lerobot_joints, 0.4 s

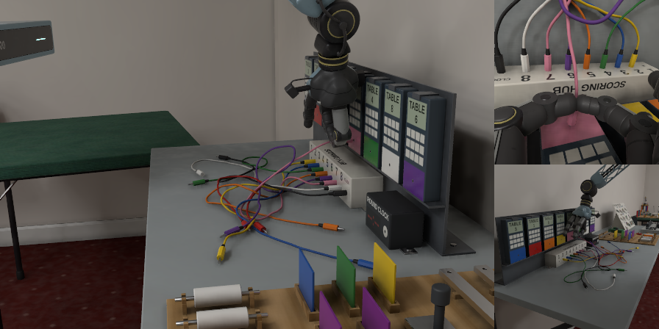R joints 30 67 44 84 -32 41 -86, 836 49 120, 5 33 -94, -22 93 31, 0, tips 0 -11 161, 30 95 176, 0 8 163, -30 95 177. Torso joints 628. Base. Camera 705 -1193 411, -5 96 -27, 100 4 -3
{"j1.pos": 29.8, "j2.pos": 67.4, "j3.pos": 43.6, "j4.pos": 84.2, "j5.pos": -32.0, "j6.pos": 40.5, "j7.pos": -86.4, "grip.pos": 0, "thumb_x.pos": 0.0, "thumb_y.pos": -11.0, "thumb_z.pos": 161.0, "index_x.pos": 30.3, "index_y.pos": 94.7, "index_z.pos": 175.9, "middle_x.pos": 0.0, "middle_y.pos": 7.8, "middle_z.pos": 163.0, "ring_x.pos": -30.3, "ring_y.pos": 94.7, "ring_z.pos": 176.6, "t1.pos": 628.1, "forward.pos": 0.0, "left.pos": 0.0, "turn_left.pos": 0.0}

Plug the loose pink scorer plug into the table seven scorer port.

{"j1.pos": 31.4, "j2.pos": 65.2, "j3.pos": 43.1, "j4.pos": 89.3, "j5.pos": -32.2, "j6.pos": 37.1, "j7.pos": -85.1, "grip.pos": 0, "thumb_x.pos": 0.0, "thumb_y.pos": 10.8, "thumb_z.pos": 143.7, "index_x.pos": 30.3, "index_y.pos": 94.8, "index_z.pos": 175.8, "middle_x.pos": 0.0, "middle_y.pos": -24.2, "middle_z.pos": 136.8, "ring_x.pos": -30.3, "ring_y.pos": 94.5, "ring_z.pos": 176.7, "t1.pos": 628.2, "forward.pos": 0.1, "left.pos": 0.0, "turn_left.pos": 0.0}
